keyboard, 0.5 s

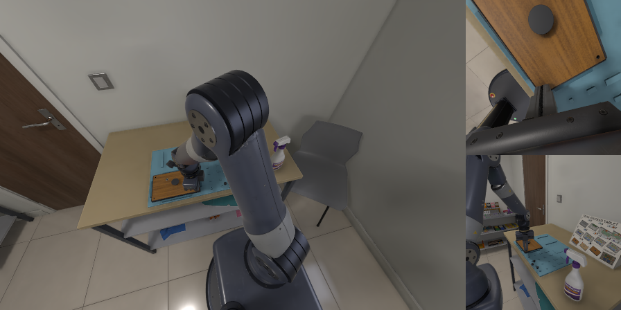R -159 636 340, -1 100 2, 2 -1 100, 3. Base. Camera 676, 0 77 63, 100 0 0

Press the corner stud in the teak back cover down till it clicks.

> a3 r21 w2 z3
